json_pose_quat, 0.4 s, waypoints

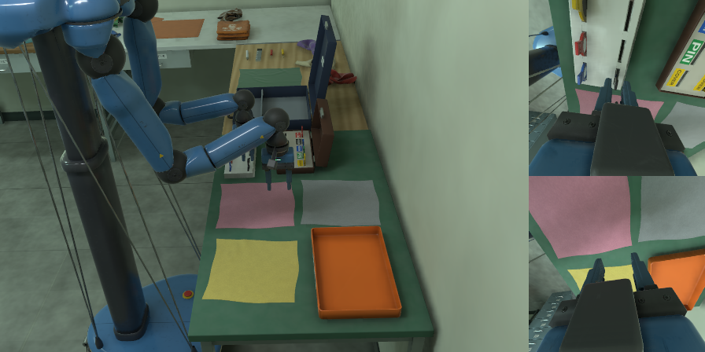R 488 -79 142, 0 1 -100, 100 1 0, 50. L 376 205 71, 0 0 -100, 100 0 0, 20. Base. Camera 505 -1400 1070, -4 83 -56, 100 1 -5
{"right": {"position": [0.488, -0.079, 0.142], "rotation": [0.000, -0.705, -0.710, -0.003], "gripper": 0.050}, "left": {"position": [0.376, 0.205, 0.071], "rotation": [0.002, -0.707, -0.707, 0.000], "gripper": 0.020}, "base": [0.000, 0.000, 0.000]}

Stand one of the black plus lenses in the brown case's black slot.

{"right": {"position": [0.489, -0.079, 0.142]}, "left": {"position": [0.376, 0.205, 0.052], "rotation": [0.001, -0.707, -0.707, 0.000]}}
